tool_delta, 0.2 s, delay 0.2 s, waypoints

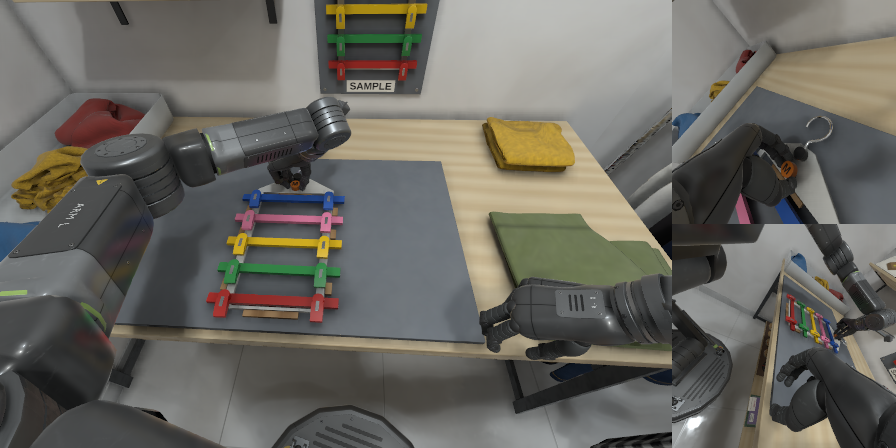R 233 426 127, 0 100 0, -93 0 37, 32, tips 15 23 125, 24 70 126, 6 71 126, -10 40 66, -21 39 60. L -111 494 528, 0 100 0, 90 0 -43, 20, tips 14 -28 124, 24 -63 126, 6 -63 126, -10 -43 56, -22 -42 51. Base. Head 18 47. Camera 531, -2 78 63, 100 3 0

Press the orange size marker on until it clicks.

R500501500500500500501t501500499i500499500m500501500r500500500l500500500 L501500498500499501517t501507500i499491499m500490500r500502507l501502505 E499500
